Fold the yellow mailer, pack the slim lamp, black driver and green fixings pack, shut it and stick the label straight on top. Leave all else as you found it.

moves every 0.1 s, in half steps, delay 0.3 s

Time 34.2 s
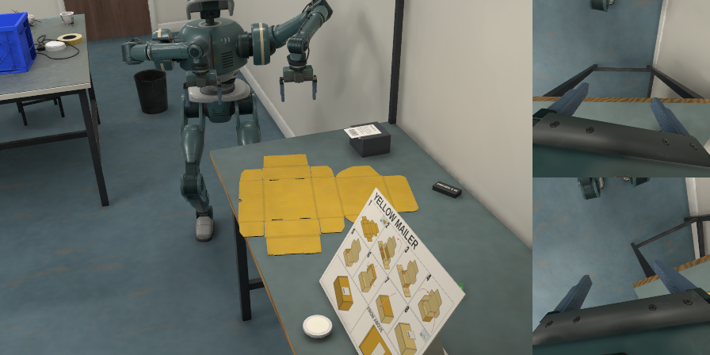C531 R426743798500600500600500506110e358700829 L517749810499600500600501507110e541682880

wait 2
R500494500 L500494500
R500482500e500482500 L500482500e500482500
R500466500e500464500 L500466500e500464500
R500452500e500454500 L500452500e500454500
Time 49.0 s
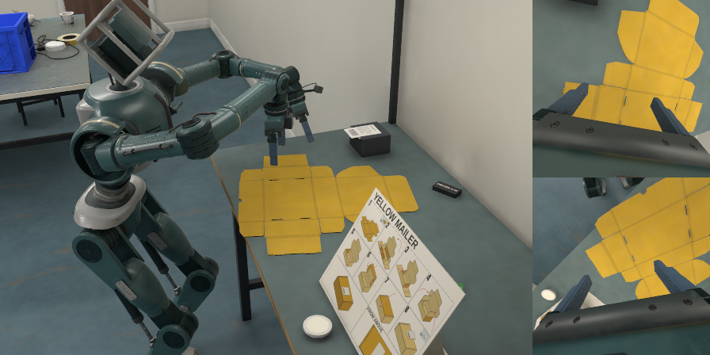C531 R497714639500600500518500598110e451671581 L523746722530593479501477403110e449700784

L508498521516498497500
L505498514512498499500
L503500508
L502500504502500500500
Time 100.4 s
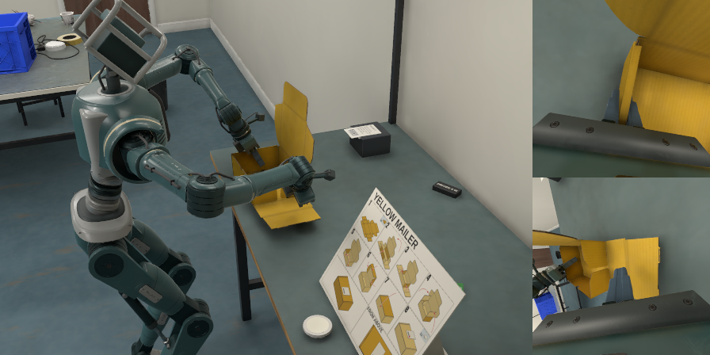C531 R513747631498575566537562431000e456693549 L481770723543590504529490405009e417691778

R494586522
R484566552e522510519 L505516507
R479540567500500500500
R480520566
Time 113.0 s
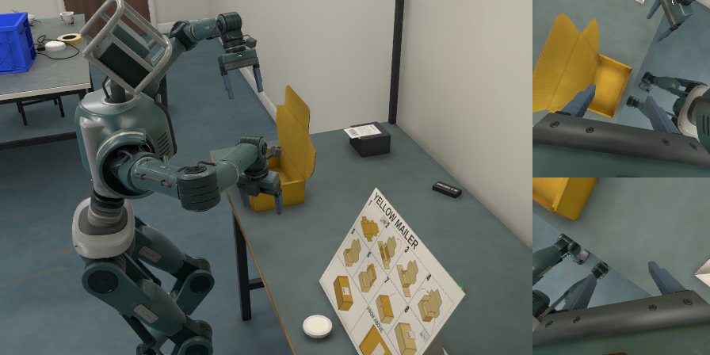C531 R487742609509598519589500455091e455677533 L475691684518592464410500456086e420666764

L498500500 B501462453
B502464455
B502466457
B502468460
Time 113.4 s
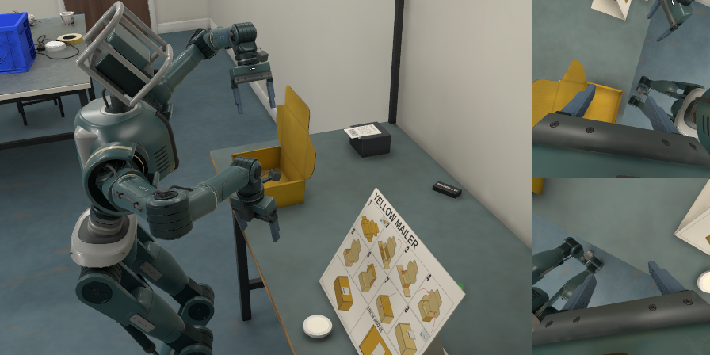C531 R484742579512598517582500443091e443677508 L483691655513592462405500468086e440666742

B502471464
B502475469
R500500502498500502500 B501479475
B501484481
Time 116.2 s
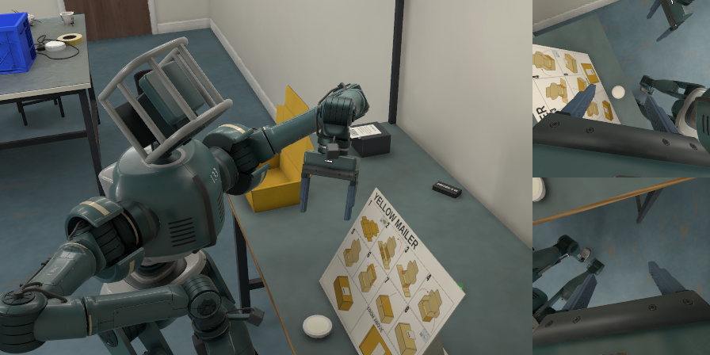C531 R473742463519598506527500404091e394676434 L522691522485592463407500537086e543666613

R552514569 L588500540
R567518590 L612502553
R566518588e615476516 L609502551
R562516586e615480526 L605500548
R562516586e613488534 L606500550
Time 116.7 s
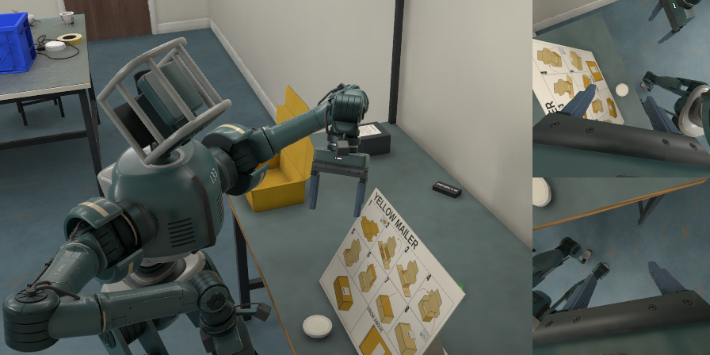C531 R479743470519598505527500404091e403674434 L530690526485592463407500537086e544668617

R563516588e610496541 L606502550
R565516587e605500548 L605504548
R564518585501498497500e599506554 L601510546501498497500
R565518587e593510560 L593520544
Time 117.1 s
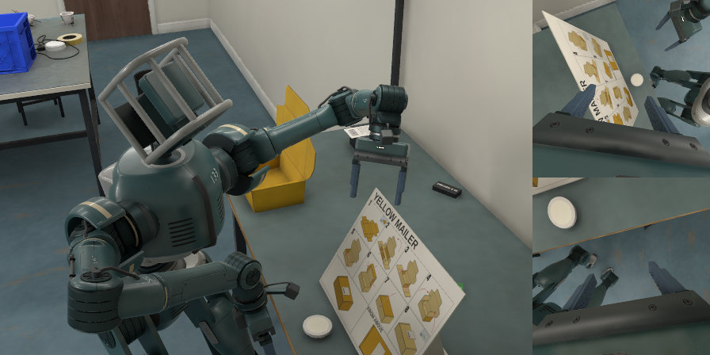C531 R492747488519598505527500404091e427671439 L553690536484591463407499537086e544673623

R565516587 L581538537
R564516585 L569556532
R564516585 L558576525
R559516581 L546592521
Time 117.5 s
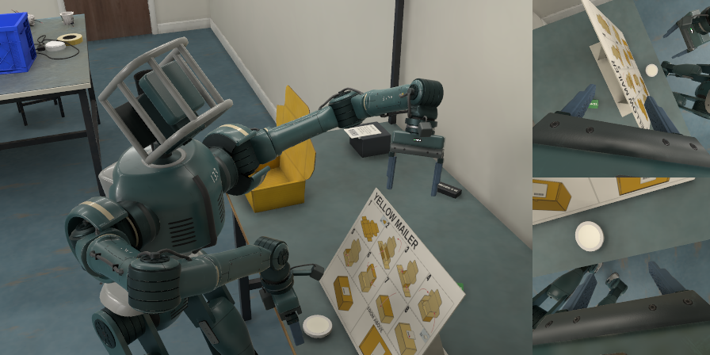C531 R506751506520598505528500404091e449672450 L574692546485591463407500536086e544675623

R537510552 L539602518e503534512
R514502519 L536606516e502532511
L533608512e501532506
L533610512
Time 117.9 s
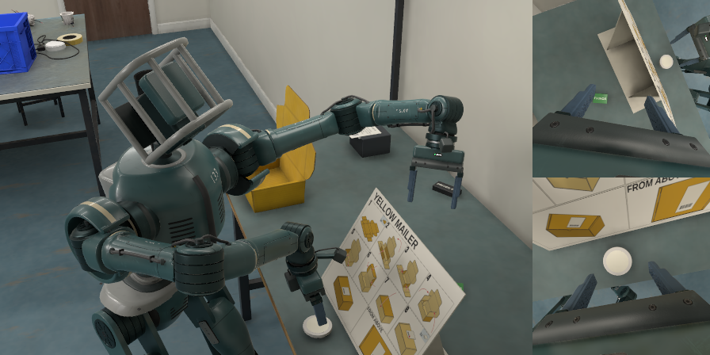C531 R519754524519598506528500404091e465676465 L586707551485591463407499537086e545681624

R501500497 L536612516
L534612517
L533610515
L530602514
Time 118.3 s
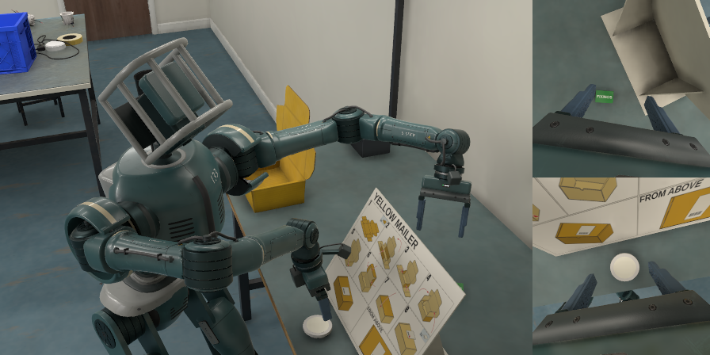C531 R521755527520598506528500404091e466677467 L593730554485591462407499537086e546688625

L521564511
L508524505
hold
hold
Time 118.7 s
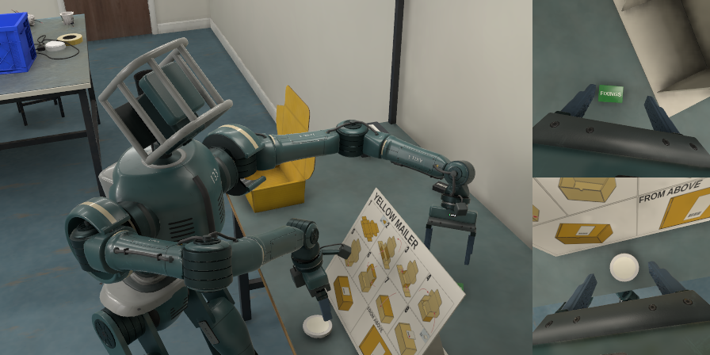C531 R521755527520598506528500404091e466677467 L600753558484591462407499537086e547697622

hold
hold
L500498500
R501500502 L499496503
hold
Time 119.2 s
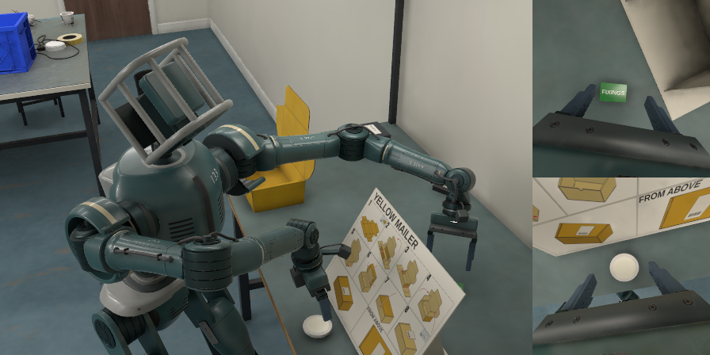C531 R521755527520598506528500404091e466677467 L601756558485591462407500537086e547698621

hold
hold
R496532498500500500497
R492564495
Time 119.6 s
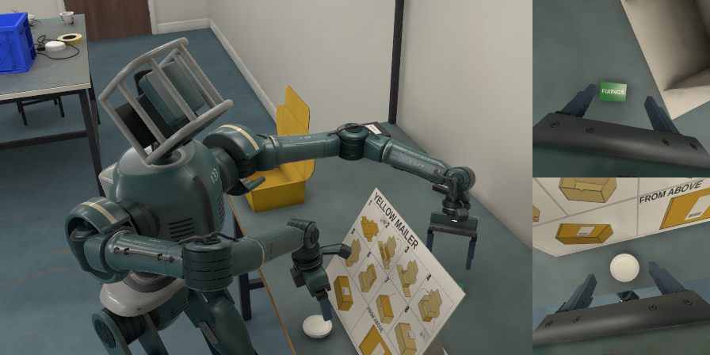C531 R521755527520598506528500404091e467677467 L601756559485591462407500537086e547698622

R492580495e511538503
R496574498500500500497e510536505
R497552499e509526506
R500526500500500500497e505514504
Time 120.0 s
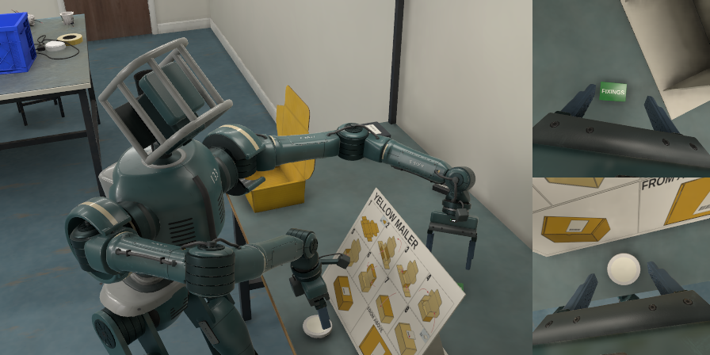C531 R520763526520598506528500404088e467680467 L601756559485591462407500537086e547698622

R502506499e501502502
R500502500500500500497
hold
R500500500500500500497
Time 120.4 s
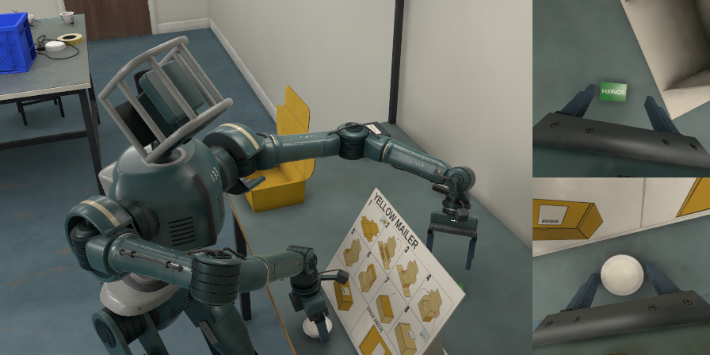C531 R520772526520598506527500404082e469686468 L601756559485591462407500537086e547697622

R500500500
R500500500500500500497
hold
R500500500500500500497
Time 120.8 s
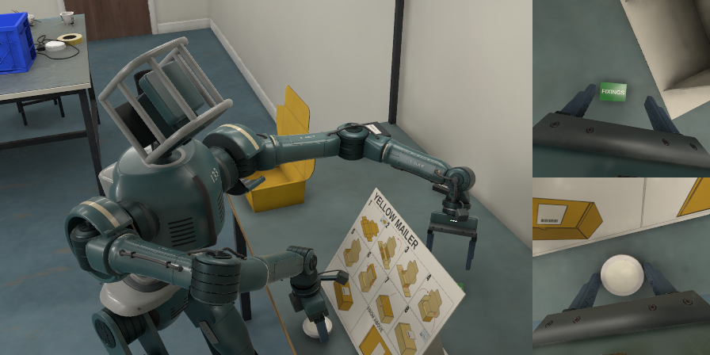C531 R520773526520598506528500404076e469686469 L601756559485591462407500537086e547697622

hold
R500500500500500500497
hold
R500500500500500500497
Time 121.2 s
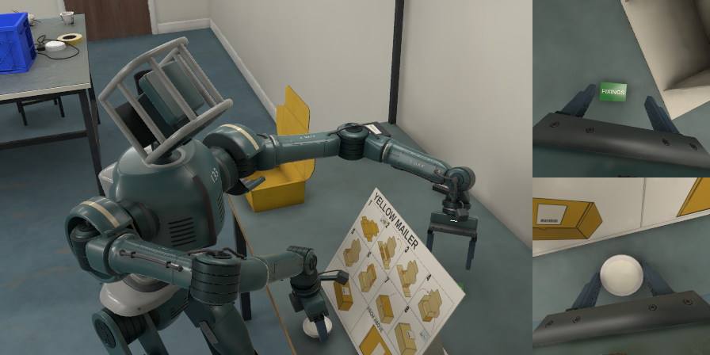C531 R520772526520598505528500404069e469686469 L601756559485591462407500537086e547697622

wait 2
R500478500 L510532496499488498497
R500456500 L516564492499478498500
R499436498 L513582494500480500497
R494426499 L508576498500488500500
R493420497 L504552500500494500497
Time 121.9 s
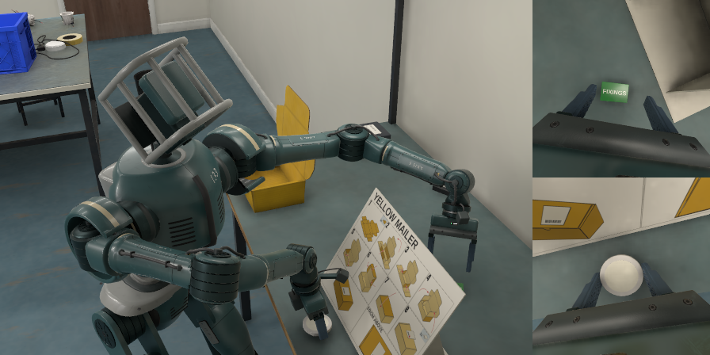C531 R520770526520598506528500404069e469685468 L602760558487591461405500532083e547698622

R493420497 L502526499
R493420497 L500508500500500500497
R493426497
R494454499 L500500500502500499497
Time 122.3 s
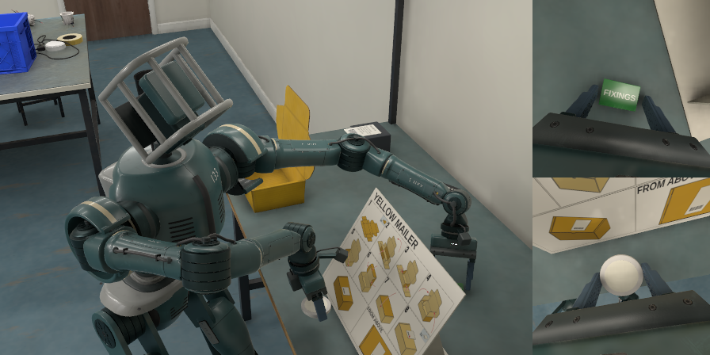C531 R519754526520598506528500404069e466677466 L604773558490591460403500524078e547704619

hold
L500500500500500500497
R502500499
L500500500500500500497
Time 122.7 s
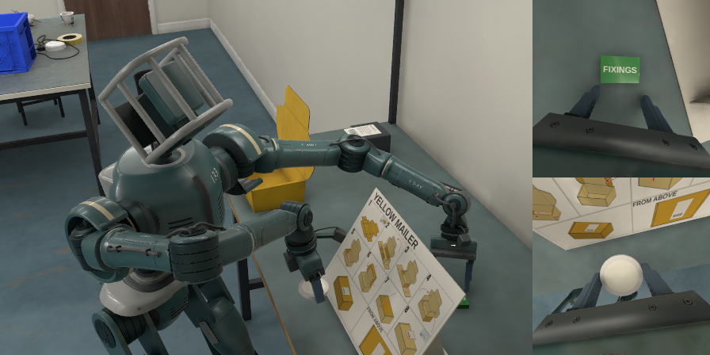C531 R517742525520598506528500404069e462670464 L603774558490592461403500524072e547705619

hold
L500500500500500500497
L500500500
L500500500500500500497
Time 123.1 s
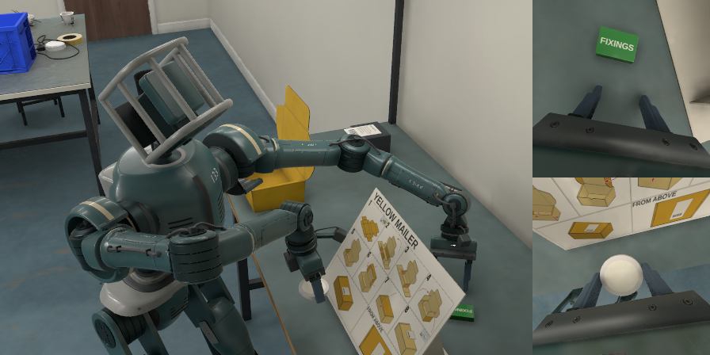C531 R518742525520598506528500404069e462670464 L603774558490592461403500524066e547705619

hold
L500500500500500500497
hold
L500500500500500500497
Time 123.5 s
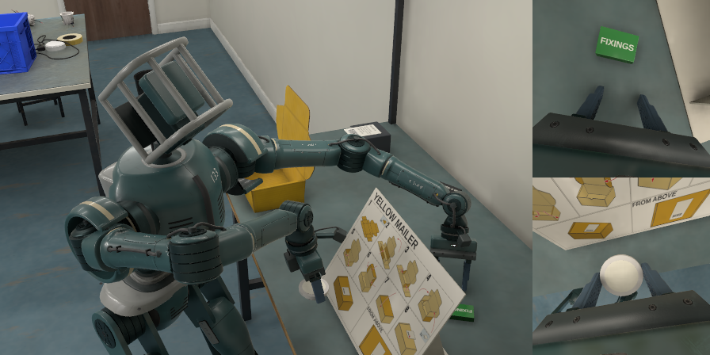C531 R518742525520598506528500404069e462670464 L603774558490591461403500524060e547705619

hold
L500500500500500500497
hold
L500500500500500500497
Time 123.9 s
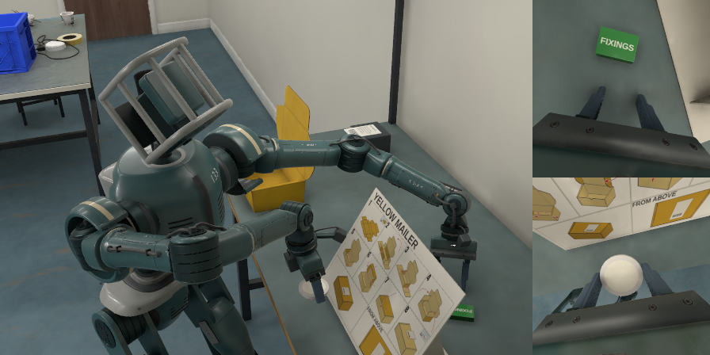C531 R518742525520598506528500404069e462670464 L603774558490591461403500524054e547705619

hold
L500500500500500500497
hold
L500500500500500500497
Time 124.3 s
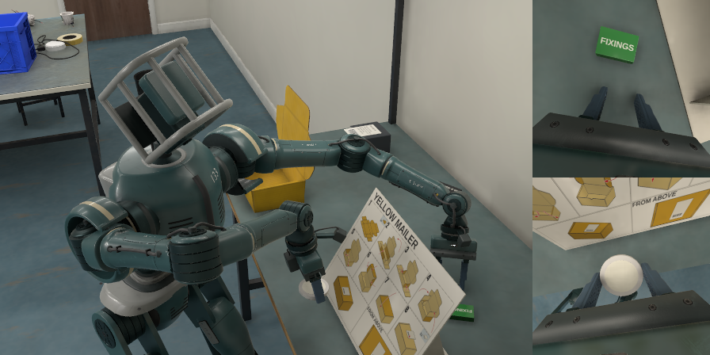C531 R518742525520598506528500404069e462670464 L603774558490591461403500524048e547705619

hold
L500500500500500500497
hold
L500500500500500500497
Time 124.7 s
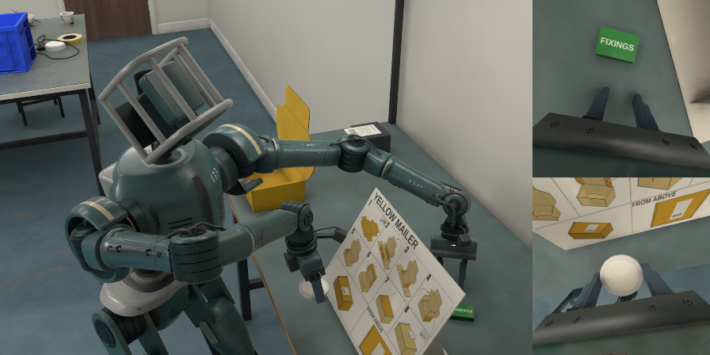C531 R518742525520598506528500404069e462670464 L603774558490591461403500524042e547705619

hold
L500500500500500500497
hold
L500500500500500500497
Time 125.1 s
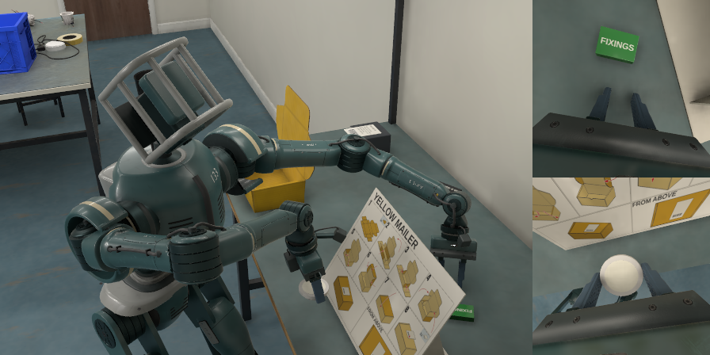C531 R518742525520598506528500404069e462670464 L604774558490591461403500524036e547705619

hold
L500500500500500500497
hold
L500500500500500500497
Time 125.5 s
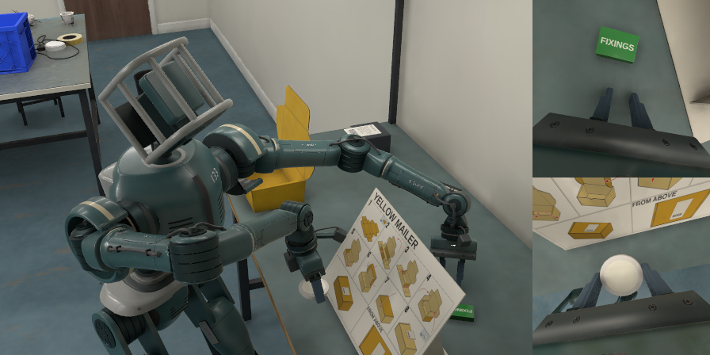C531 R518742525520598506528500404069e462670464 L604774558490591461403500524030e547705619

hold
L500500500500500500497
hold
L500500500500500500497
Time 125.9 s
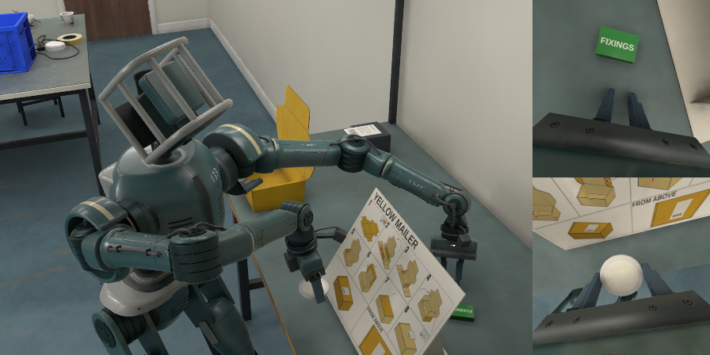C531 R518742525520598506528500404069e462670464 L604774558490591461403500524024e547705619

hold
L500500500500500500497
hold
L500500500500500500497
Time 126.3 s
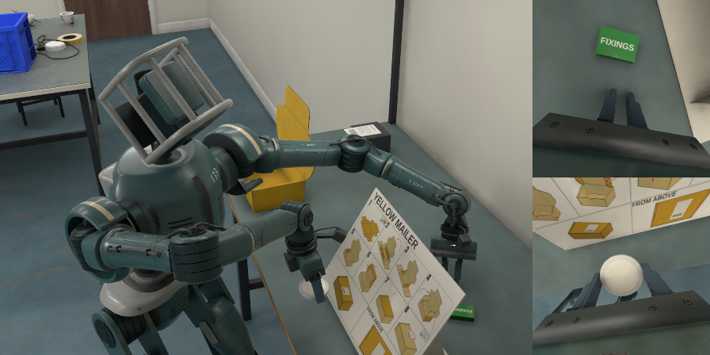C531 R518742525520598506528500404069e462670464 L604774558490591461403500524018e547705619

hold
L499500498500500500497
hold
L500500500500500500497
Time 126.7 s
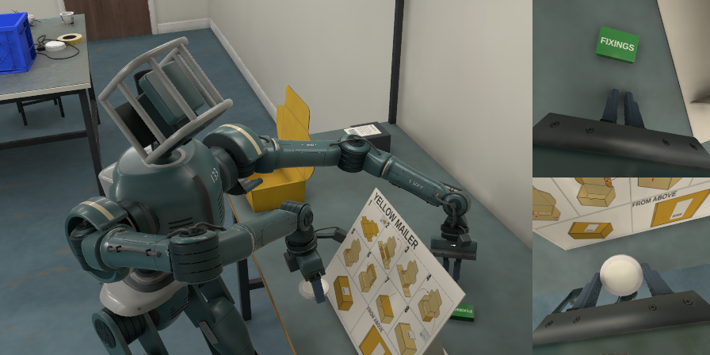C531 R518742525520598506528500404069e462670464 L604774558490591461403500524012e547705619

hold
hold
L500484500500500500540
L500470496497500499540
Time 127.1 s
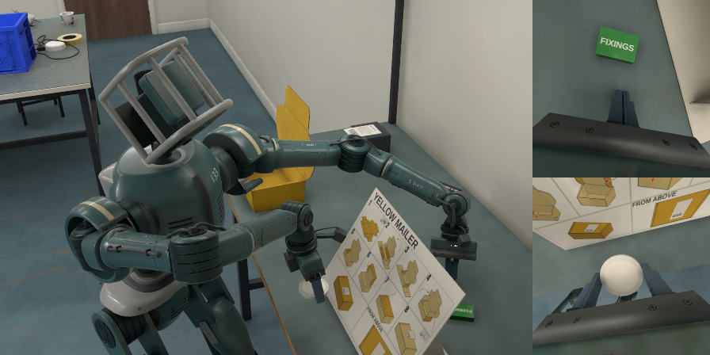C531 R518742525520598506528500404069e462670464 L603774557490592461403500524001e547705619

L500468481494500501540
L500476462488500503540
L502480450486500504540
L502482450486500504540
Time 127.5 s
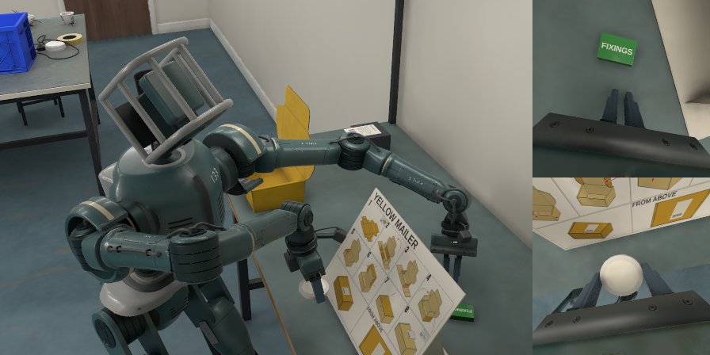C531 R518742525520598506528500404069e462670464 L603770557490591460403500524016e547704619

L502482450483500503540
L502482450483500503539
L502482450485500502500
L501482452486500504500
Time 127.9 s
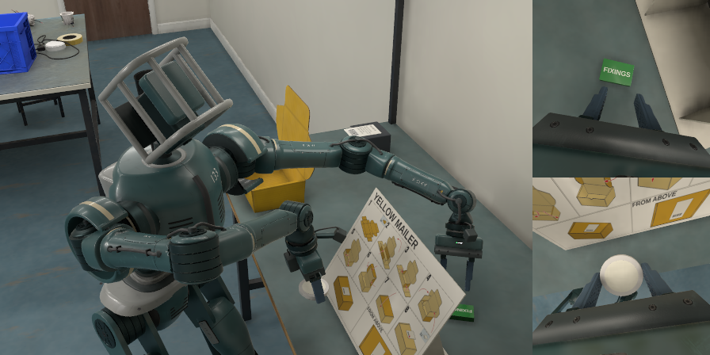C531 R518742525520598506528500404069e462670464 L604766547488586451403500524052e548704615

L501490471
L501496490
hold
L500500500
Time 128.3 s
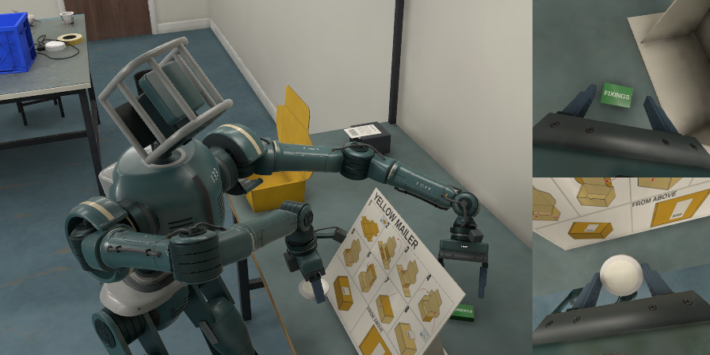C531 R518742525520598506528500404069e462670464 L604762537486580442403500524087e549706609

hold
hold
L500502500
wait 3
L501540502500500500497
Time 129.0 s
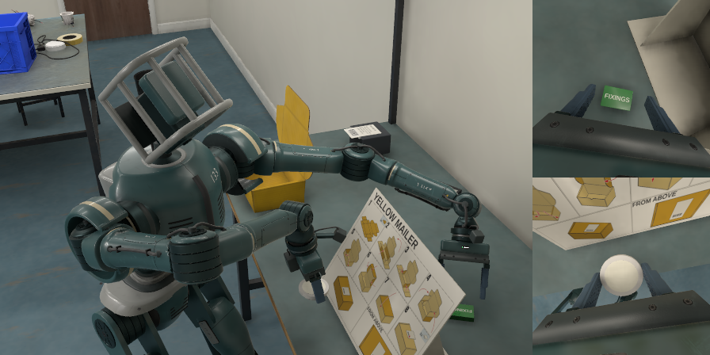C531 R518742525520598506528500404069e462670464 L604762536486580442403500524087e549706608

L503572501
L502566499500500500497
L502528499
L500506500499500498497
L500502500
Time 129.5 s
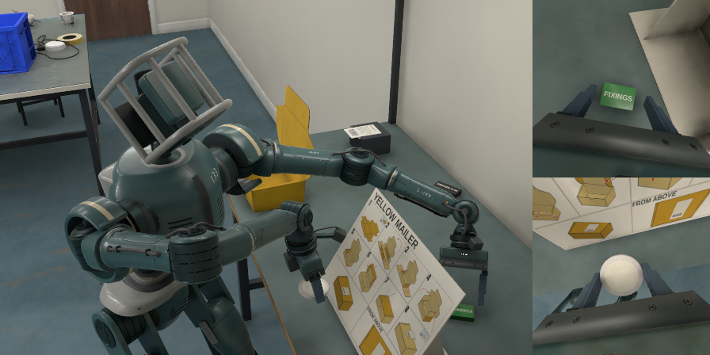C531 R518742525520598506528500404069e462670464 L604770537485580442403500524084e548709605

L500502500500500500497
hold
L500500500500500500497
hold
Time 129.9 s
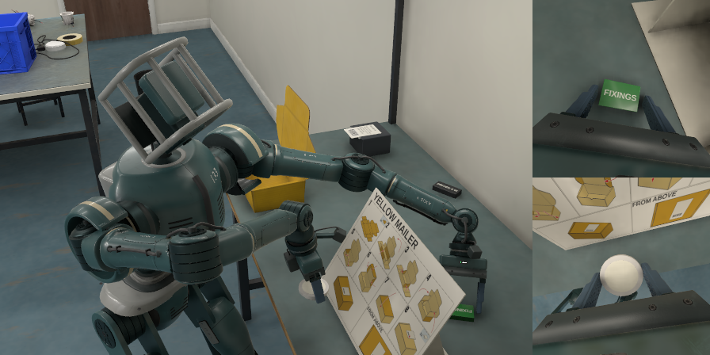C531 R518742525520598506528500404069e462670464 L604774536486580442403500524078e548711604

L500500500500500500497
hold
L500500500500500500497
hold
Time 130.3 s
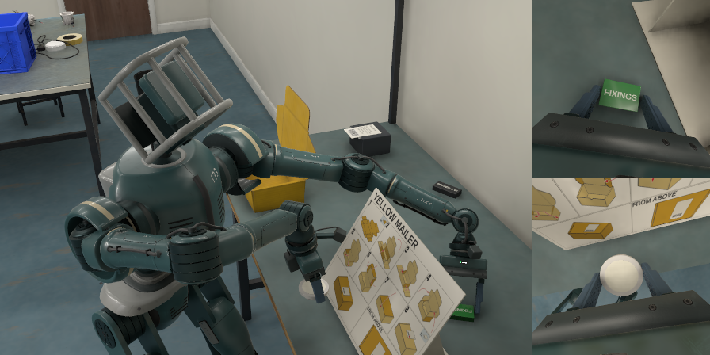C531 R518742525520598506528500404069e462670464 L604774536486580442403500524072e548711604

L500500500500500500497
hold
L500500500500500500497
hold
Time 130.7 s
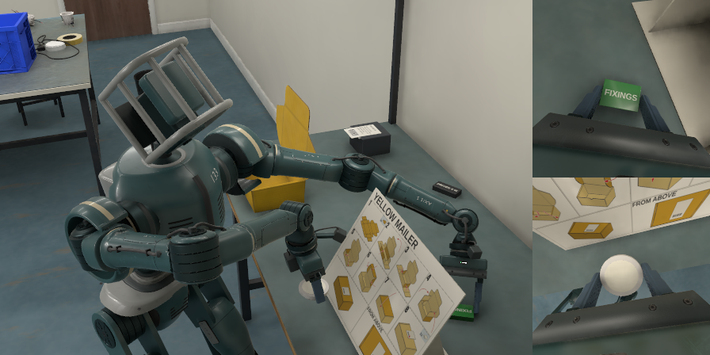C531 R518742525520598506528500404069e462670464 L604774536486580442403500524066e548711604

hold
L500478500
L499456503e504470521
Re499494503 L499440524
L496438547
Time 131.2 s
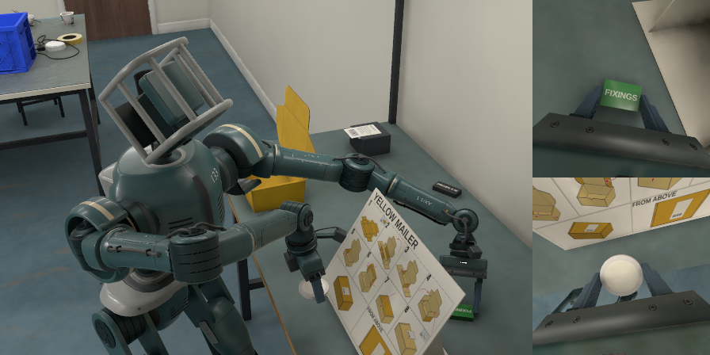C531 R518742525520598506528500404069e462670464 L604774536486580442403500524064e548711604

L485422549
L470406535
L464394525
L461394524
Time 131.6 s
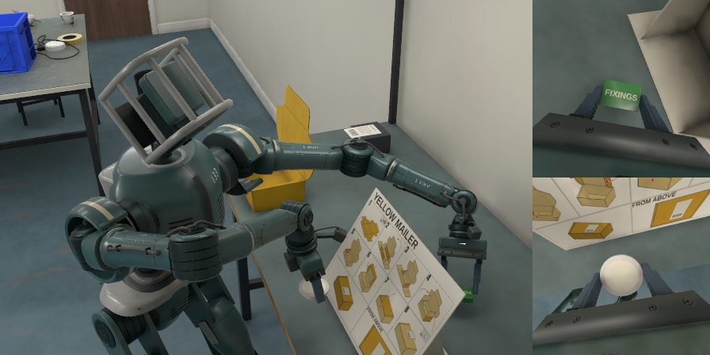C531 R518742525520598506528500404069e462669465 L604761543486580442403500524064e548705612

L461394524
L462394526
L464396525
L462396526
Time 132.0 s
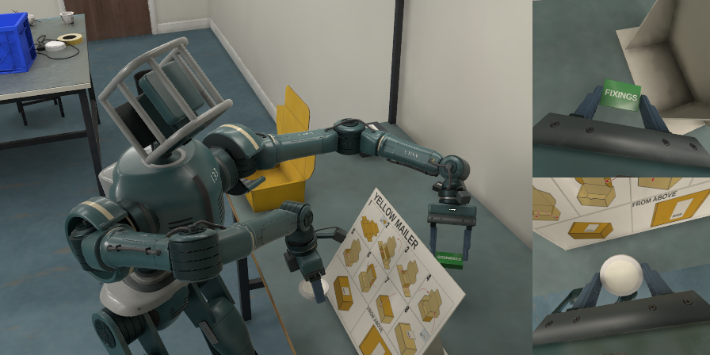C531 R518742525520598506528500404069e462669465 L596740548486580442403501524064e545696626

L461396524
L461396524
L463396523e490470513
L461398524498502501500e492470510
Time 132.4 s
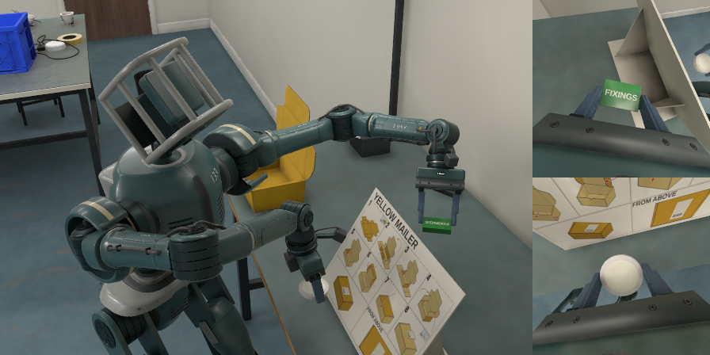C531 R518742525520598506528500404069e462669465 L589718554487580442403501523064e542690635

L456408516e490478511
L448420506e493480507
L436438492501500502500
L427454481
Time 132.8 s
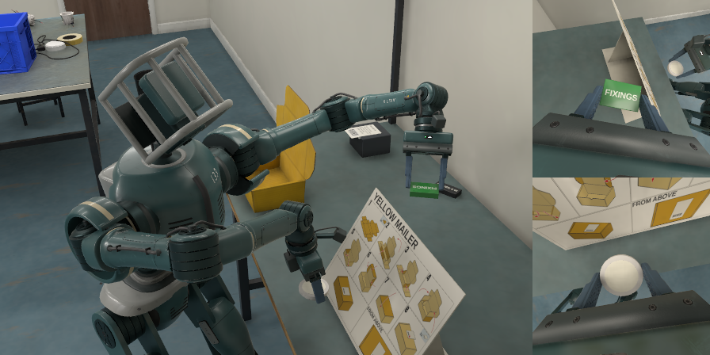C531 R518742525520598506528500404069e462669465 L582698558486580442403501524064e539685638

L415472465
L407486456
L402496448
L404500455
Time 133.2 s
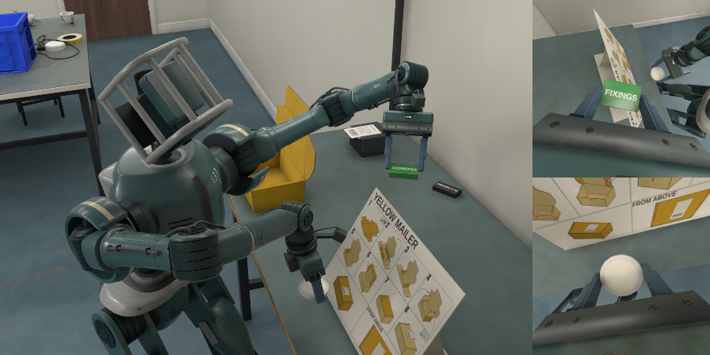C531 R518742525520598506528500404069e462669465 L567684557486580442403500523064e538681640

L421500497
L439500547
L452500574
L455500572
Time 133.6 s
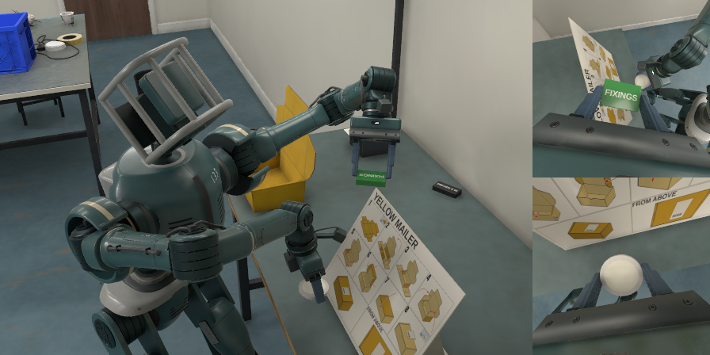C531 R518742525520598506528500404069e462669465 L547683547486580442403500523064e537681640

L472500546
hold
hold
hold
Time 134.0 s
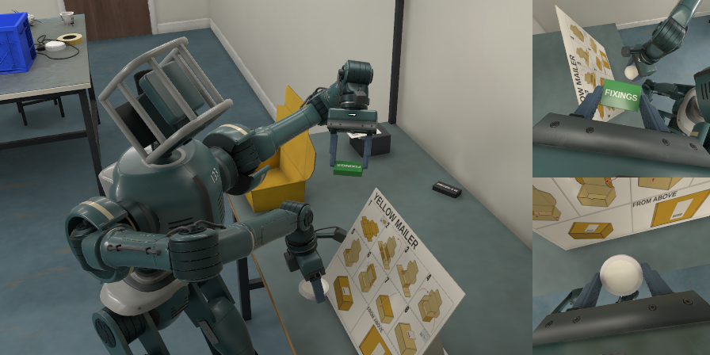C531 R518742525520598506528500404069e462669465 L537683561486580442403501523064e531685650

B499500500
B495496500
B487489500
B479480500
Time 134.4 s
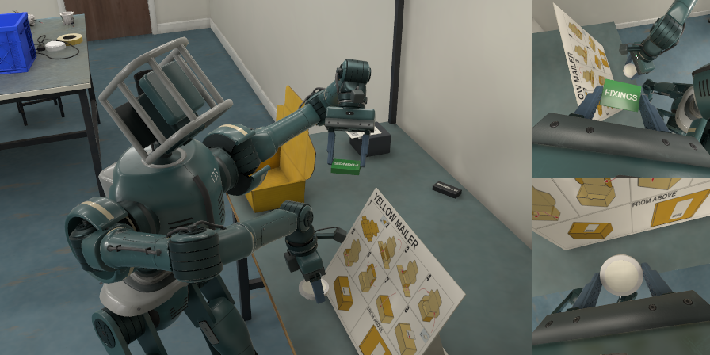C531 R518742525520598506528500404069e462669465 L537683562486580442403500524064e530686652

B471473500
B466469500
B464467500
B465468500
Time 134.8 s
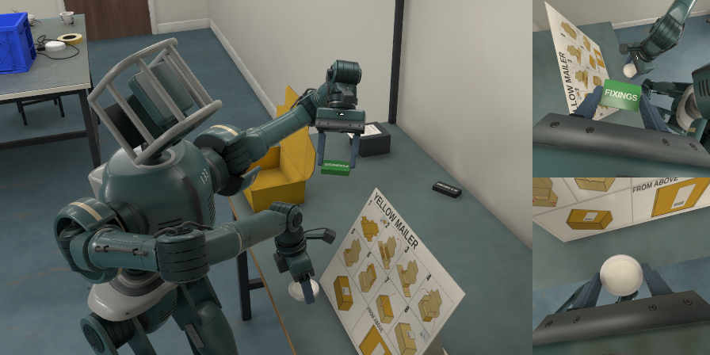C531 R510742524520598506528500404069e456669464 L529683561486580442403500524064e523686651

B469471500
B474477500
B482484500
B491492500
